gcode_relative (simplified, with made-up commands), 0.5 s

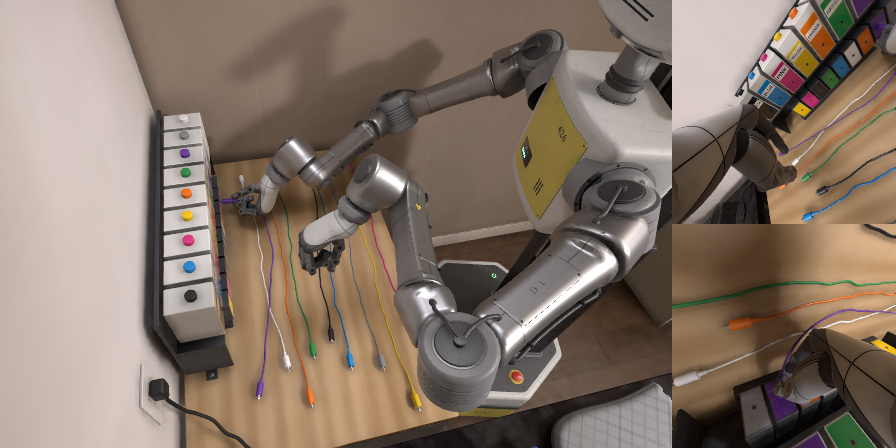R 820 -70 57, 92 -18 -35, -17 63 -76, 0, tips 17 42 135, 18 59 136, 7 47 76, -11 43 68. L 579 215 197, -7 25 -96, -97 -26 0, 11, tips 15 -31 134, 17 -70 136, 7 -47 81, -11 -43 71. Base. Camera 568 691 966, -2 -61 -79, -100 -3 4

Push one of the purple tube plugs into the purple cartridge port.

T1 G91 G1 X3.6 Y0.0 Z0.3
T1 M100 (thumb) 0.7 1.5 -0.7
T1 M100 (middle) 0.1 0.1 -6.0
T1 M100 (ring) 0.0 1.2 -6.3
T2 G91 G1 X0.0 Y0.0 Z0.0 A0.0 B0.0 C0.0 S11.3
